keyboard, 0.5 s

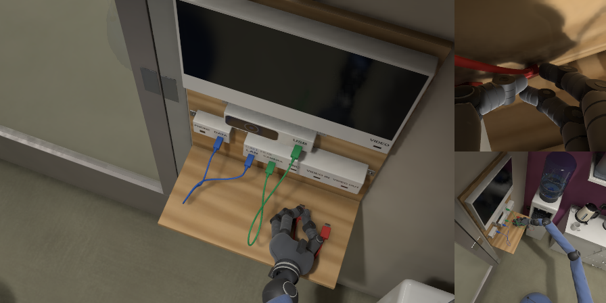R 190 1375 476, 27 47 84, -81 -35 46, 0, tips 0 -15 174, 15 19 178, -15 -3 172. Base. Camera 1398, 1 90 43, 100 -1 0

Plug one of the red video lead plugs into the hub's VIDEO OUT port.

> d24 r60 s16 x1 thumb 0 -13 7 index 0 9 4 middle 0 9 4
